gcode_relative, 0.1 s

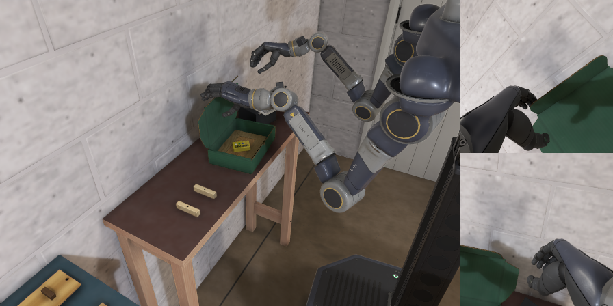R 600 -240 251, 52 42 -74, 85 -20 49, 22, tips 15 28 124, 21 65 125, 4 65 125, -12 66 122, -28 68 109. L 625 47 228, 71 -1 -71, -71 1 -71, 65, tips 15 -8 124, 21 -89 125, 4 -88 125, -12 -91 122, -27 -102 103. Base. Camera 148 944 767, 36 -73 -58, -91 -42 -4

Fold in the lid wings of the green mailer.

T1 G91 G1 X3.1 Y3.3 Z-0.1 A0.0 B0.0 C0.0 S22.3
T2 G91 G1 X-4.3 Y15.7 Z0.0 A-1.0 B1.8 C-0.4 S42.2
T2 M100 (thumb) -0.1 -4.5 0.0
T2 M100 (index) 0.0 3.8 -0.1
T2 M100 (middle) 0.0 3.8 0.1
T2 M100 (ring) 0.0 4.7 -0.2
